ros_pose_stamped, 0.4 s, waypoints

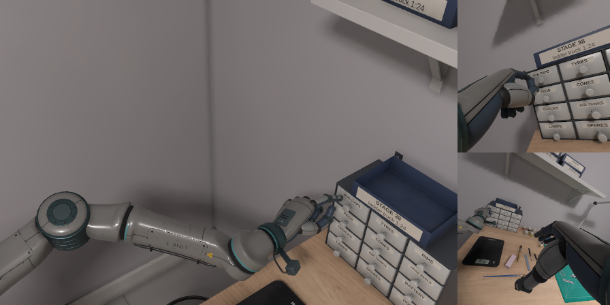R 464 -40 1126, 27 32 -91, 96 2 29, 93, tips 15 -10 122, 21 103 119, 4 105 123, -13 105 119, -28 101 98. L 825 346 926, 78 15 -61, -43 -59 -68, 0, tips 33 -78 95, 28 -106 117, 5 -29 74, -8 -26 68, -19 -28 64. Camera 482 -291 1677, 15 76 -63, 98 -20 0
right_pose: {position: {x: 0.4635, y: -0.0401, z: 1.1255}, orientation: {x: -0.666, y: -0.715, z: -0.213, w: 0.009}}
right_gripper: {position: 0.0931}
right_thumb: {thumb_x: 0.0148, thumb_y: -0.0097, thumb_z: 0.1220}
right_index: {index_x: 0.0213, index_y: 0.1034, index_z: 0.1191}
right_middle: {middle_x: 0.0039, middle_y: 0.1051, middle_z: 0.1229}
right_ring: {ring_x: -0.0126, ring_y: 0.1054, ring_z: 0.1195}
right_little: {little_x: -0.0284, little_y: 0.1015, little_z: 0.0984}
left_pose: {position: {x: 0.8248, y: 0.3460, z: 0.9263}, orientation: {x: -0.817, y: 0.373, z: -0.358, w: 0.256}}
left_gripper: {position: 0.0000}
left_thumb: {thumb_x: 0.0329, thumb_y: -0.0780, thumb_z: 0.0947}
left_index: {index_x: 0.0278, index_y: -0.1063, index_z: 0.1170}
left_middle: {middle_x: 0.0054, middle_y: -0.0291, middle_z: 0.0742}
left_ring: {ring_x: -0.0078, ring_y: -0.0261, ring_z: 0.0684}
left_little: {little_x: -0.0190, little_y: -0.0284, little_z: 0.0641}

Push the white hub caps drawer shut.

right_pose: {position: {x: 0.4655, y: -0.0395, z: 1.1246}, orientation: {x: -0.666, y: -0.715, z: -0.212, w: 0.010}}
left_pose: {position: {x: 0.8058, y: 0.3375, z: 0.9239}, orientation: {x: -0.820, y: 0.375, z: -0.352, w: 0.249}}
left_thumb: {thumb_x: 0.0329, thumb_y: -0.0779, thumb_z: 0.0946}
left_index: {index_x: 0.0298, index_y: -0.1144, index_z: 0.1129}
left_middle: {middle_x: 0.0054, middle_y: -0.0289, middle_z: 0.0749}
left_ring: {ring_x: -0.0082, ring_y: -0.0259, ring_z: 0.0689}
left_little: {little_x: -0.0186, little_y: -0.0283, little_z: 0.0645}
